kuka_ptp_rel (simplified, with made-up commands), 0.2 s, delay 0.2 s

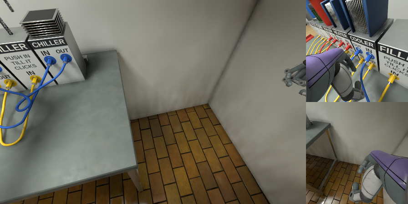R joints 84 89 -64 92 116 -65 -1, 425 -403 191, -26 42 -87, 96 17 -20, 16, tips 17 25 107, 17 68 108, 6 43 74, -10 40 66. L joints 85 77 -56 83 56 -81 85, 507 558 191, 17 -18 -97, -26 -96 13, 16, tips 17 -25 107, 17 -69 108, 6 -44 74, -10 -40 66. Torso joints 470. Base. Head 0 52. Camera 143 0 501, 62 0 -79, 0 -100 0

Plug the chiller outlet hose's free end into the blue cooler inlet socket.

R: PTP_REL {A1 0.01, A2 -0.06, A3 0.00, A4 -0.07, A5 -0.02, A6 -0.03, A7 -0.01}
R: GRIP(15.4)
L: PTP_REL {A1 -1.92, A2 2.08, A3 1.08, A4 -0.96, A5 11.31, A6 4.10, A7 -14.72}
L: GRIP(16.6)
